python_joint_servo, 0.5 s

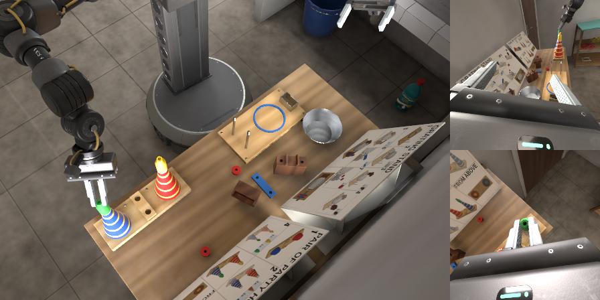R joints 124 70 -124 87 -63 -14 -48, 582 -647 236, 52 -30 -80, -49 -87 1, 15. L joints 45 47 -15 112 -56 11 -132, 571 203 337, 44 -89 -14, -83 -34 -44, 110. Torso joints 707. Camera 1007 -595 1190, -34 27 -90, 57 82 3
right.servo_j([2.171, 1.222, -2.158, 1.521, -1.102, -0.252, -0.837])
right.gripper.move(0.015)
left.servo_j([0.791, 0.820, -0.270, 1.950, -0.979, 0.183, -2.303])
left.gripper.move(0.110)
torso.move(0.707)

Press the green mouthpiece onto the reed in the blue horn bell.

right.servo_j([2.174, 1.217, -2.153, 1.507, -1.119, -0.230, -0.839])
right.gripper.move(0.035)
left.servo_j([0.793, 0.819, -0.271, 1.949, -0.980, 0.183, -2.303])
